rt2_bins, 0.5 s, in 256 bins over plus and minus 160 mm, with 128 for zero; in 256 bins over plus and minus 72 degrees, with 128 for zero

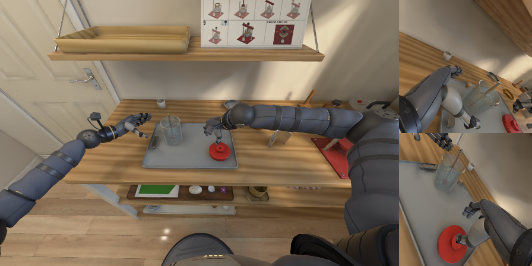R 515 -130 101, 0 0 -100, 92 39 0, 50, tips 15 15 124, 24 79 125, 6 79 125, -10 40 66, -22 39 59. L 615 157 125, 1 -94 -34, -100 -1 0, 96, tips 15 22 117, 21 -115 118, 4 -117 120, -13 -117 115, -29 -113 96. Camera 129 -12 551, 68 -10 -72, -15 -99 0

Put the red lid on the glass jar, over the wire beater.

0 113 102 103 128 128 128 123 128 128 128 128 128 128 128 128 128 128 128 128 128 128 128 128 128 128 128 128 128 0 128 128 128 128 128 128 128 128 128 128 128 128 128 128 128
